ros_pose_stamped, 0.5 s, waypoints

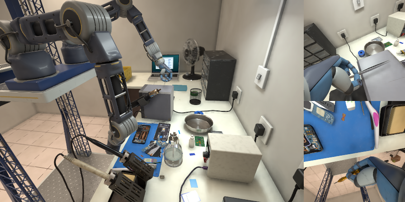R 506 -173 60, -61 71 -36, -10 -51 -85, 0, tips 20 36 102, 20 49 106, 4 41 103, -9 32 50. L 702 232 206, -12 -43 -89, -96 -18 21, 0, tips 15 -30 91, 17 -42 91, 5 -37 57, -9 -35 51. Camera 813 -630 516, -21 87 -45, 98 20 -6
right_pose: {position: {x: 0.5057, y: -0.1728, z: 0.0598}, orientation: {x: -0.815, y: -0.115, z: 0.304, w: 0.480}}
right_gripper: {position: 0.0000}
right_thumb: {thumb_x: 0.0196, thumb_y: 0.0362, thumb_z: 0.1017}
right_index: {index_x: 0.0202, index_y: 0.0487, index_z: 0.1057}
right_middle: {middle_x: 0.0043, middle_y: 0.0408, middle_z: 0.1031}
right_ring: {ring_x: -0.0085, ring_y: 0.0320, ring_z: 0.0496}
left_pose: {position: {x: 0.7023, y: 0.2320, z: 0.2061}, orientation: {x: 0.764, y: -0.603, z: 0.091, w: 0.211}}
left_gripper: {position: 0.0000}
left_thumb: {thumb_x: 0.0146, thumb_y: -0.0296, thumb_z: 0.0905}
left_index: {index_x: 0.0165, index_y: -0.0416, index_z: 0.0913}
left_middle: {middle_x: 0.0052, middle_y: -0.0368, middle_z: 0.0567}
left_ring: {ring_x: -0.0087, ring_y: -0.0348, ring_z: 0.0507}

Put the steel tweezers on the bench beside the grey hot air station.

right_pose: {position: {x: 0.5059, y: -0.1726, z: 0.0596}, orientation: {x: -0.815, y: -0.115, z: 0.304, w: 0.480}}
right_thumb: {thumb_x: 0.0155, thumb_y: 0.0406, thumb_z: 0.1001}
right_index: {index_x: 0.0185, index_y: 0.0412, index_z: 0.1031}
right_middle: {middle_x: 0.0045, middle_y: 0.0408, middle_z: 0.1031}
left_pose: {position: {x: 0.7241, y: 0.2340, z: 0.2102}, orientation: {x: 0.739, y: -0.627, z: 0.219, w: 0.108}}
left_gripper: {position: 0.0004}
left_thumb: {thumb_x: 0.0147, thumb_y: -0.0322, thumb_z: 0.0895}
left_index: {index_x: 0.0171, index_y: -0.0390, index_z: 0.0897}
left_middle: {middle_x: 0.0052, middle_y: -0.0368, middle_z: 0.0570}
left_ring: {ring_x: -0.0087, ring_y: -0.0348, ring_z: 0.0506}
